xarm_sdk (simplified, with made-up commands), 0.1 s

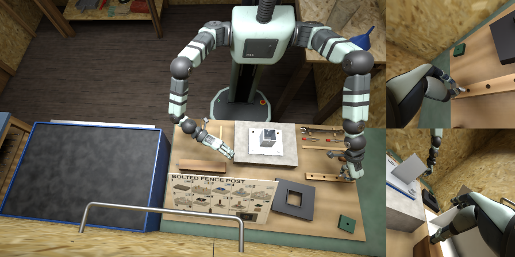R 590 -134 145, 31 53 -79, 39 69 62, 81, tips 13 -10 103, 18 89 104, 3 90 105, -11 90 102. L 647 393 103, 0 -1 -100, -87 -49 0, 4, tips 13 -29 104, 13 -53 105, 5 -38 54, -8 -34 48. Base. Camera 889 -161 1136, -38 -12 -92, -10 99 -9
right.set_servo_cartesian([589.5, -133.9, 145.2, 142.0, 0.3, 150.3])
right.set_gripper_position(850)
right.move_thumb(12.6, -10.4, 103.3)
right.move_index(17.7, 89.0, 104.3)
right.move_middle(3.3, 89.6, 105.3)
right.move_ring(-10.5, 89.9, 102.2)
left.set_servo_cartesian([647.0, 392.9, 102.5, 179.9, -0.4, -60.8])
left.set_gripper_position(40)
left.move_thumb(12.9, -29.0, 104.0)
left.move_index(13.5, -53.1, 104.8)
left.move_middle(5.2, -37.6, 53.6)
left.move_ring(-8.1, -34.1, 48.0)
base.move(0.0, 0.0, 0.0)

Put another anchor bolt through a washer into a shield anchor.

right.set_servo_cartesian([589.5, -133.8, 145.2, 141.9, 0.2, 150.3])
right.move_thumb(12.5, -10.3, 103.3)
right.move_ring(-10.6, 89.9, 102.2)
left.set_servo_cartesian([629.7, 368.8, 118.6, 180.8, -0.9, -65.5])
left.set_gripper_position(0)
left.move_thumb(14.7, -43.8, 98.5)
left.move_index(15.3, -39.6, 100.4)
left.move_middle(5.2, -37.5, 53.6)
left.move_ring(-8.1, -34.0, 48.1)
base.move(0.0, -0.1, 0.0)
